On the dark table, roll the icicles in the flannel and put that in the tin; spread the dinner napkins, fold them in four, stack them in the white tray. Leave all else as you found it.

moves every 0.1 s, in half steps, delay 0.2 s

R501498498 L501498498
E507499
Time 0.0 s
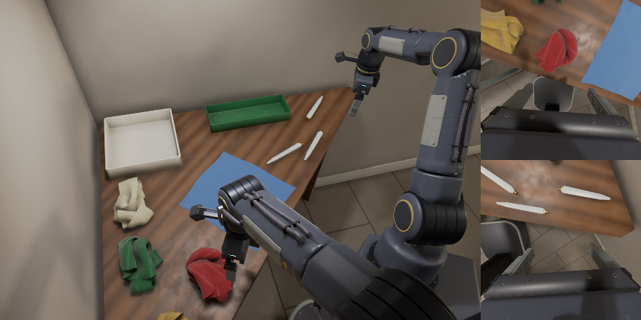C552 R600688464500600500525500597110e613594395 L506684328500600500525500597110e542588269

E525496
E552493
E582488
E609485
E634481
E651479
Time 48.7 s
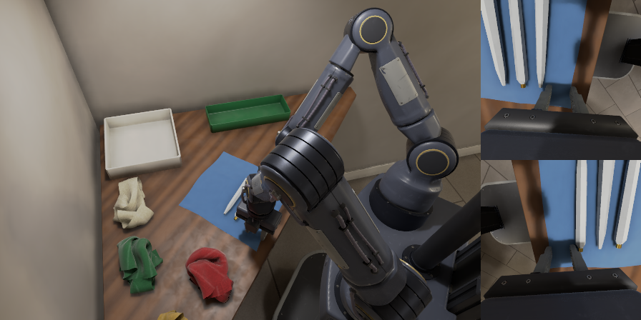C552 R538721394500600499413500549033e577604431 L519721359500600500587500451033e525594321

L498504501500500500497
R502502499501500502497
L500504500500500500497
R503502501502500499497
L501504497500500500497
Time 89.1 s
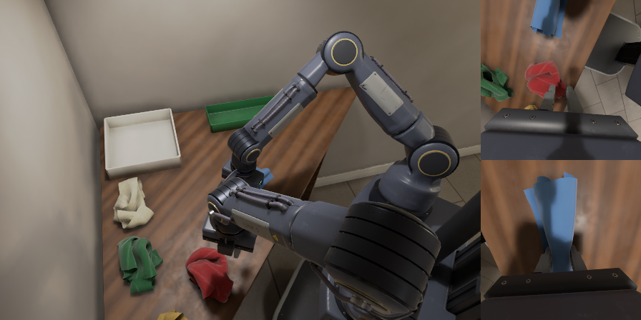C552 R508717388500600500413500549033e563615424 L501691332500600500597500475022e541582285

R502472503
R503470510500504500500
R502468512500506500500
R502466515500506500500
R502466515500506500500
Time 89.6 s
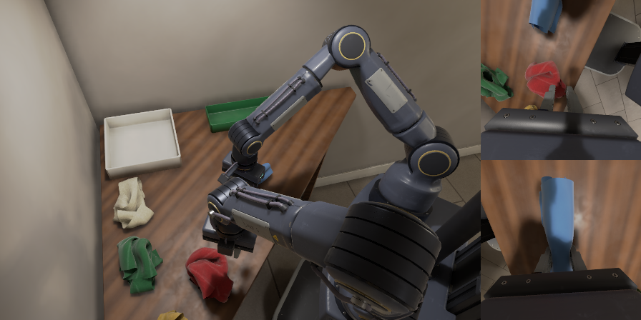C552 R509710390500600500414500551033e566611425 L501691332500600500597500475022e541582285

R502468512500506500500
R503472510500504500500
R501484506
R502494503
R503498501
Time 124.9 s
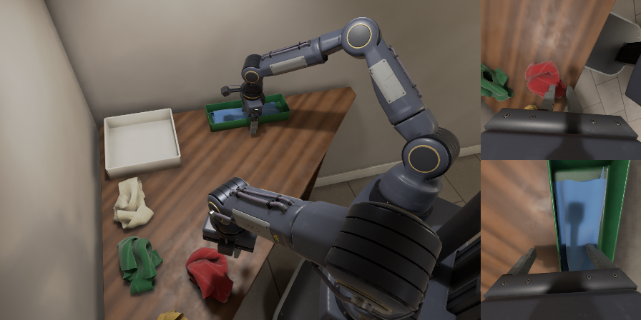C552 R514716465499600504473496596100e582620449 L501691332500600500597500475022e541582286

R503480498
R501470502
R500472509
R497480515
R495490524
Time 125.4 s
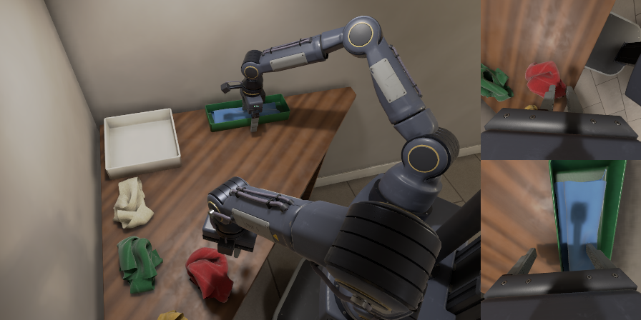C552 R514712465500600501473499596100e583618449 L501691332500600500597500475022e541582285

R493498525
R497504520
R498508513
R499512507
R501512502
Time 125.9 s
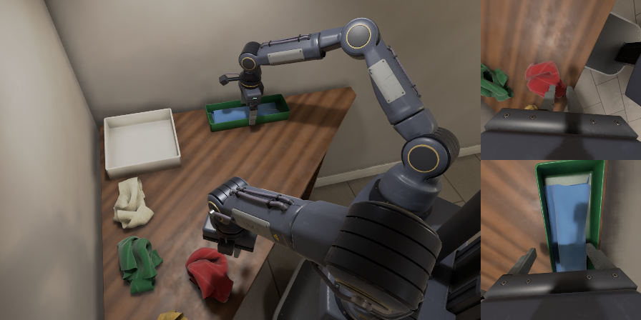C552 R513710471500600500473500596100e582621450 L501691332500600500597500475022e541582285

R502512499
R502514499
R502514499
R502512499
hold
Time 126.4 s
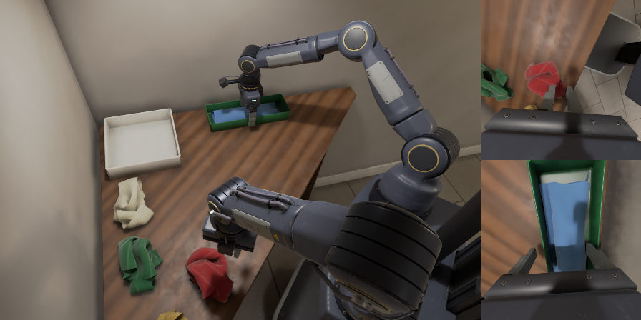C552 R513715472500600500473500596100e581624450 L501691332500600500597500475022e541582285

hold
hold
hold
hold
hold
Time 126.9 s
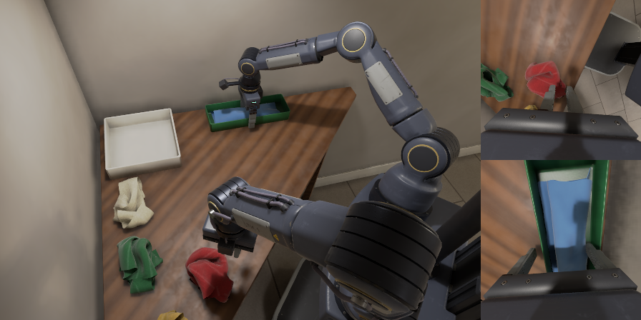C552 R513716472500600500473500596100e581624451 L501691332500600500597500475022e541582285

hold
hold
hold
R502500499
hold
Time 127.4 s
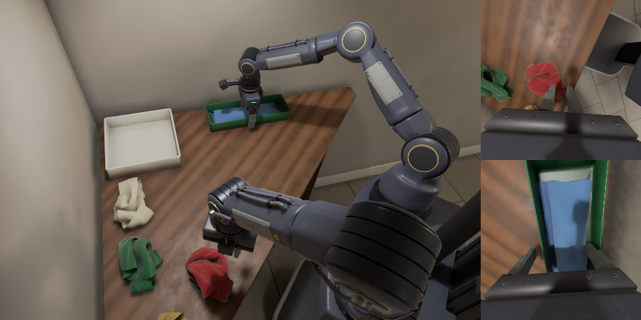C552 R513716472500600500473500596100e581624451 L501691332500600500597500475022e541582285

hold
hold
hold
hold
hold
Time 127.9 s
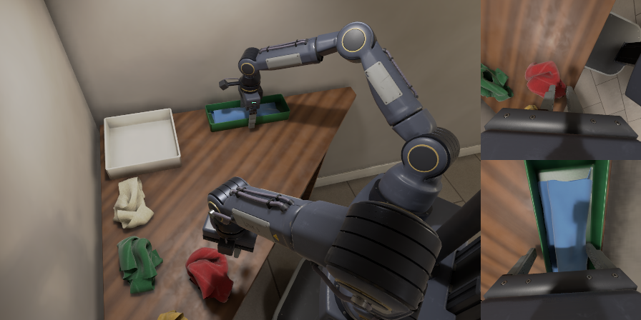C552 R513716472500600500473500596100e581624451 L501691332500600500597500475022e541582285

hold
hold
hold
hold
hold
hold
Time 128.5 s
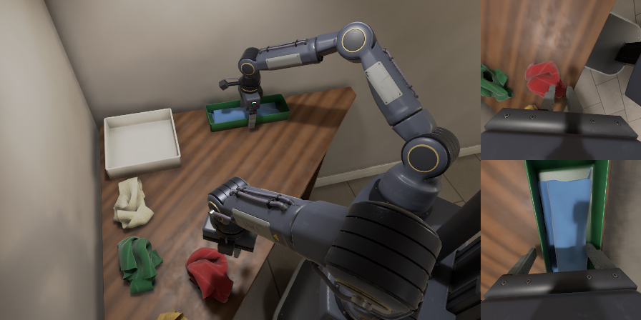C552 R513716472500600500473500596100e581624451 L501691332500600500597500475022e541582285

hold
hold
hold
hold
hold
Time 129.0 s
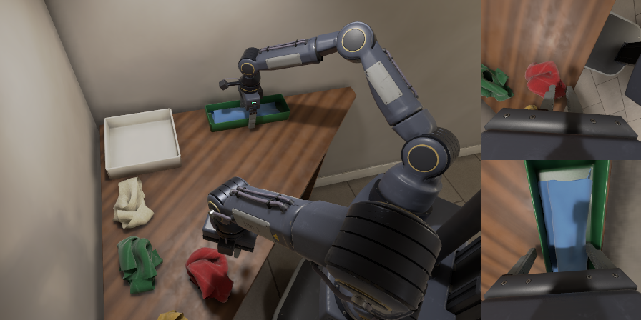C552 R513716472500600500473500596100e581624451 L501691332500600500597500475022e541582285

hold
hold
hold
hold
hold
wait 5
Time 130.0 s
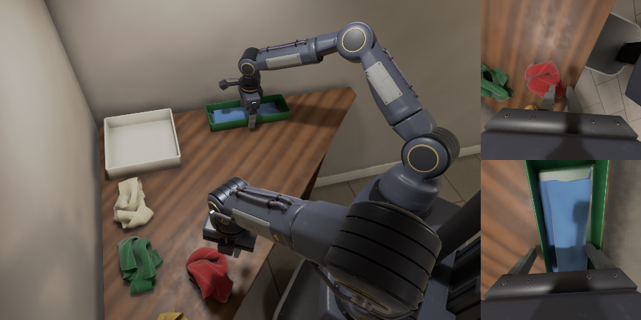C552 R513716472500600500473500596100e581624451 L501691332500600500597500475022e541582285

hold
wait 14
R501502497
R501506497
hold
hold
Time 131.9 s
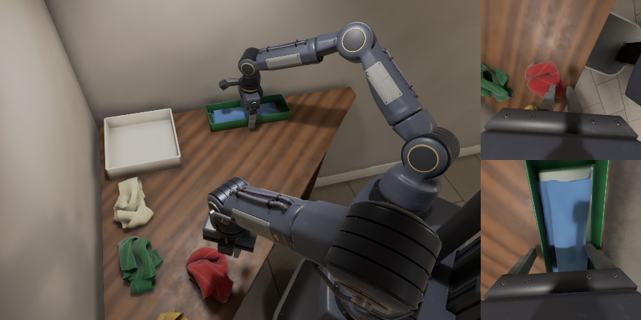C552 R513716472500600500473500596100e581624451 L501691332500600500597500475022e541582285

hold
hold
hold
hold
R502502499
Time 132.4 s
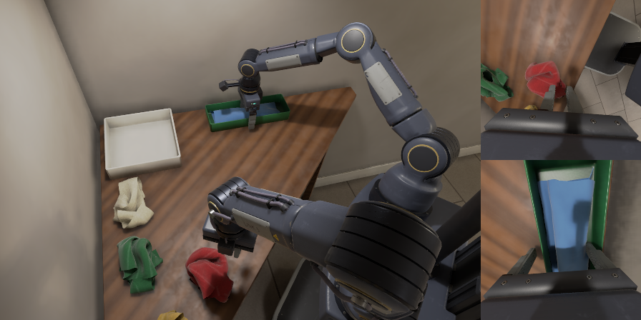C552 R513717471500600500473500596100e581625451 L501691332500600500597500475022e541582285

R502506499
R502506499
hold
hold
hold
hold
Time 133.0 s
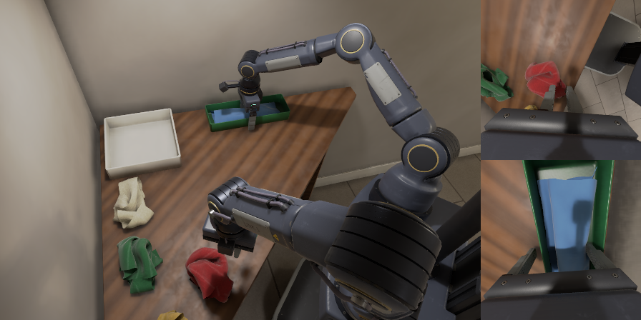C552 R513718472500600500473500596100e580625451 L501691332500600500597500475022e541582285

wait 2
R503498494
R505498488
R505498488
R503498489
R505498488
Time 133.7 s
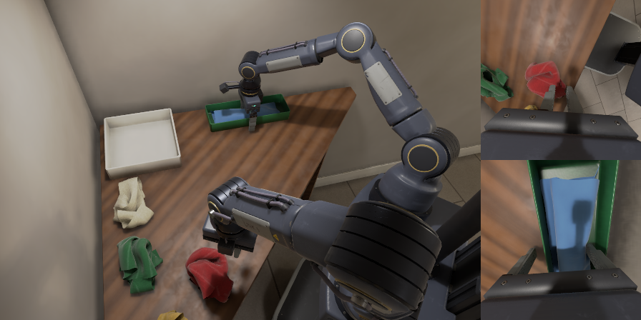C552 R513718470500600500473500596100e581624451 L501691332500600500597500475022e541582285

R506498485
R505498488
R505498488
R505498488
R505498488
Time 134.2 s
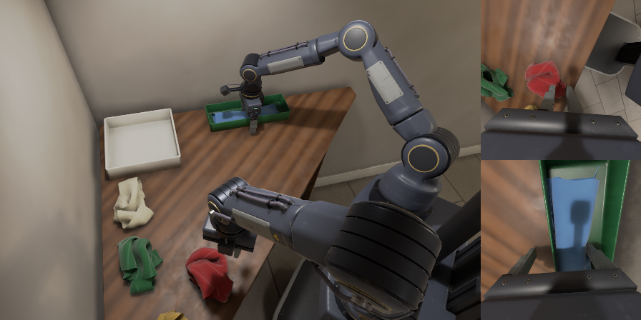C552 R514718467500600500473500596100e581622450 L501691332500600500597500475022e541582285

hold
hold
hold
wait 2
R502486499
R500474500
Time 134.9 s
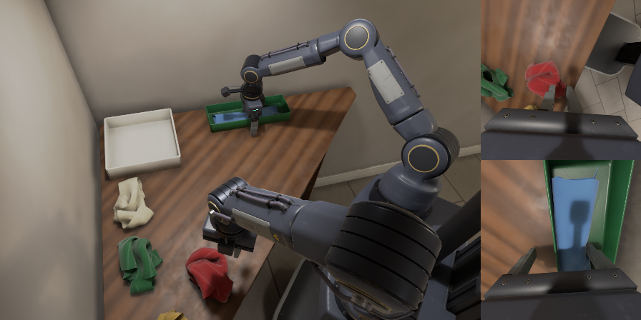C552 R514718465500600500473500596100e582621450 L501691332500600500597500475022e541582285

R500466500
R502464499
R505468488
R508480473
R511490462
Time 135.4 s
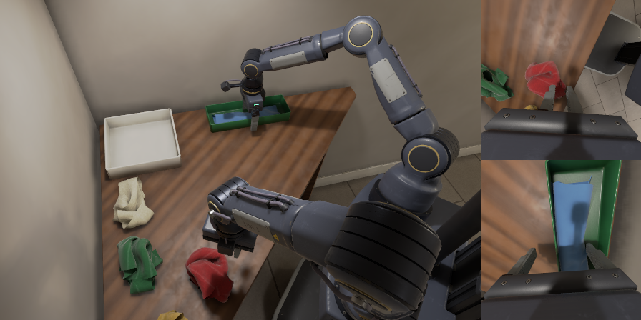C552 R514711466500600500473500596100e583618449 L501691332500600500597500475022e541582285

R513496458e510486497
R514498460
R513502463
R508506473
R505512488
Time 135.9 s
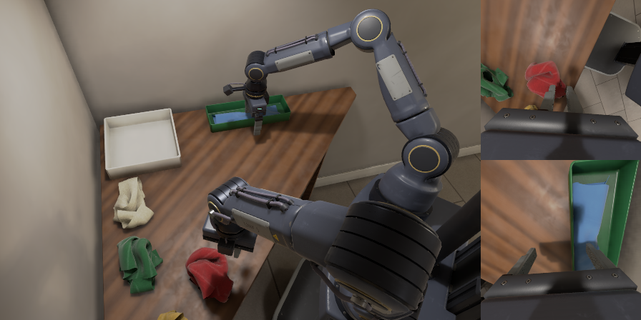C552 R517709456500600500473500596100e586613447 L501691332500600500597500475022e541582286

R503516496
R502518499
R502516499
R502514499
R502508499
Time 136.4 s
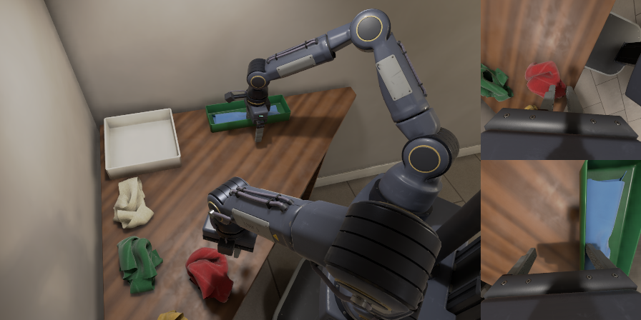C552 R518713453500600500473500596100e585613446 L501691332500600500597500475022e541582286

hold
hold
hold
hold
hold
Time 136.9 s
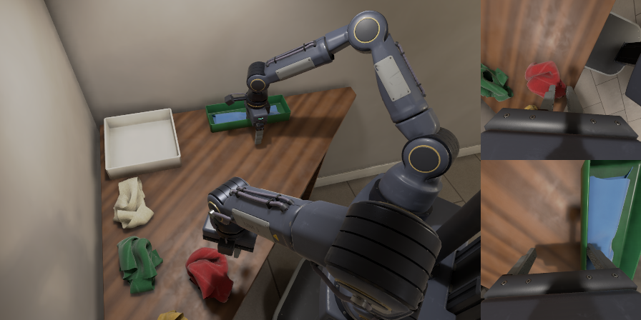C552 R518715453500600500473500596100e584614447 L501691332500600500597500475022e541582286

hold
hold
R502500499
R502502499
hold
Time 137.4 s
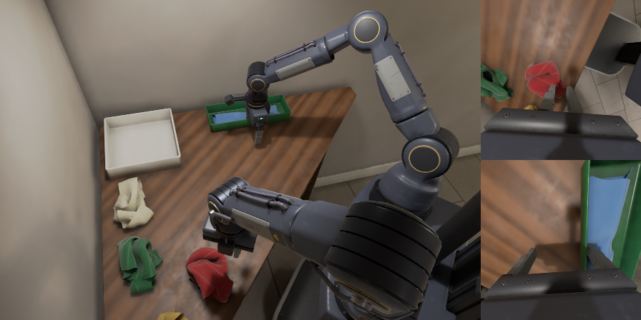C552 R518715452500600500473500596100e584614447 L501691332500600500597500475022e541582286

hold
R502502499
hold
hold
R500502504
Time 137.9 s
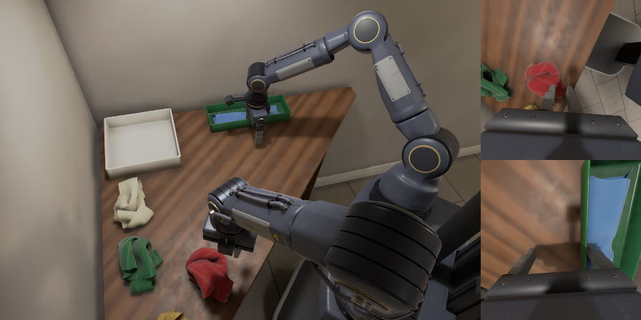C552 R518715453500600501473499596100e584614447 L501691332500600500597500475022e541582286

R499502507
R499502510
R498502513
R498502513
R499502510
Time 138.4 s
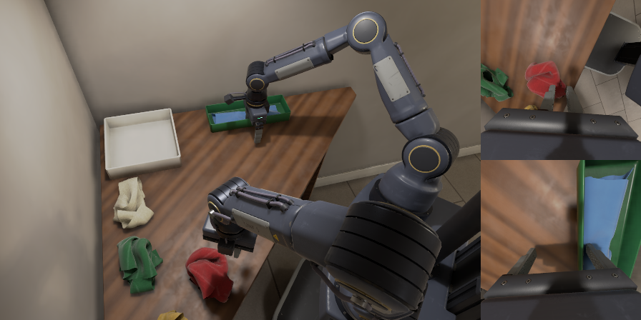C552 R517715455500600501473499596100e584615447 L501691332500600500597500475022e541582286

R498502513
R498502513
R499504510
R499502510
hold
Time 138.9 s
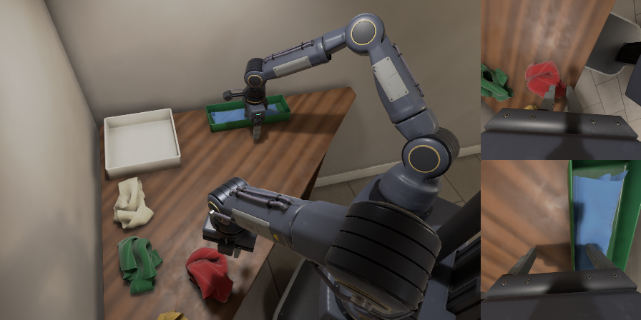C552 R516715458500600501473499596100e583617448 L501691332500600500597500475022e541582286

R501502502
hold
hold
hold
hold
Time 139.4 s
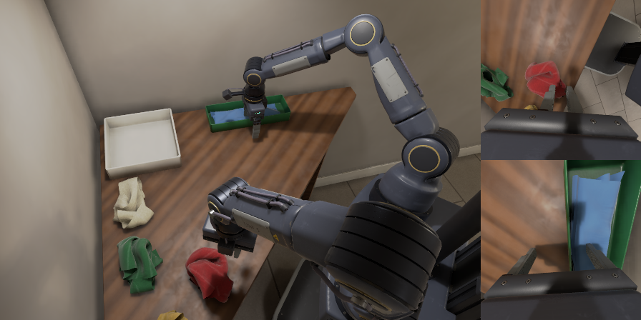C552 R516715459500600501473499596100e583617448 L501691332500600500597500475022e541582286

hold
hold
hold
hold
hold
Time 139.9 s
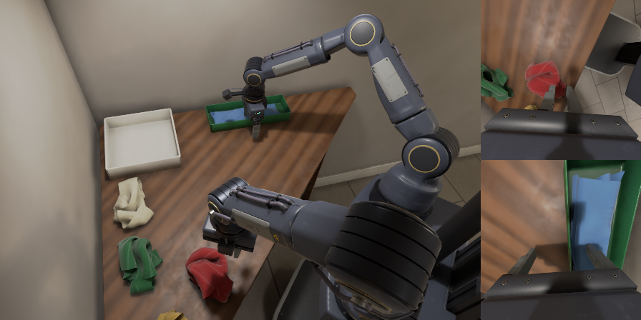C552 R516715459500600501473499596100e583617448 L501691332500600500597500475022e541582286

hold
hold
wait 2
R502502503
R500502509
R500502512
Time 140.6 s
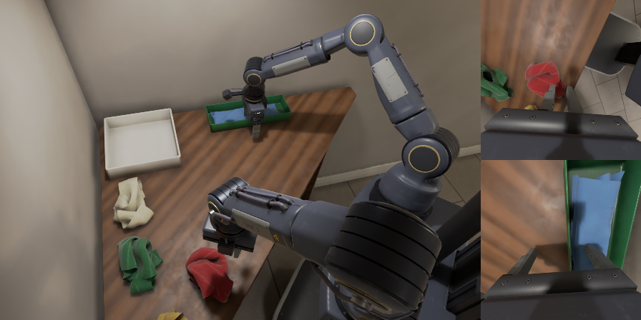C552 R516715459500600501473499596100e583617448 L501691332500600500597500475022e541582286

R499502510
R499502510
R499502510
R499502510
R499502510
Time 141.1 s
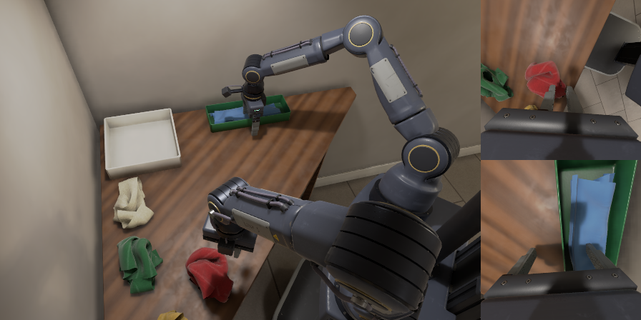C552 R515715463500600501473499596100e583619449 L501691332500600500597500475022e541582286

R499502510
R499502510
hold
hold
R502502499
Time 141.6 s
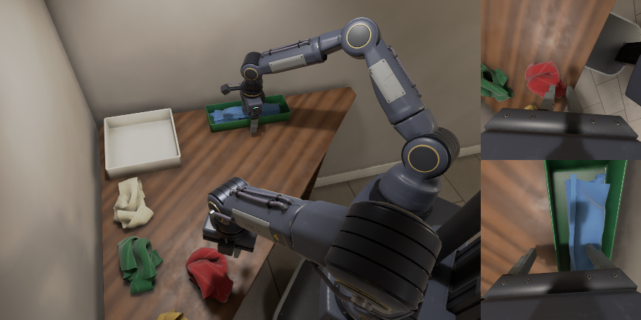C552 R514715466500600501473499596100e582620449 L501691332500600500597500475022e541582286

hold
hold
hold
hold
hold
hold
